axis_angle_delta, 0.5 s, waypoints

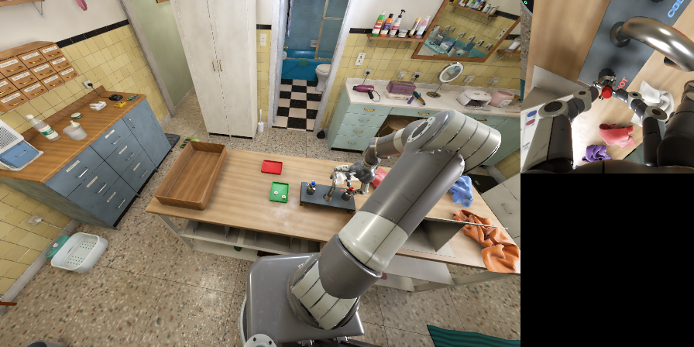R 513 -370 165, 0 0 -100, 98 19 0, 29, tips 0 -27 176, 30 125 157, 0 25 178, -30 125 157. Base. Camera 17 151 925, 63 -4 -77, -7 -100 0

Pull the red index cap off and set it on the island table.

position: -0.1 0.1 0.0; rotation: 0.00 -0.01 1.00 0.5; gripper: 0.1; thumb: 0.0 0.8 0.0; index: 0.0 0.0 0.0; middle: 0.0 -1.2 -0.1; ring: 0.0 0.0 0.0
base: 0.0 0.0 0.0
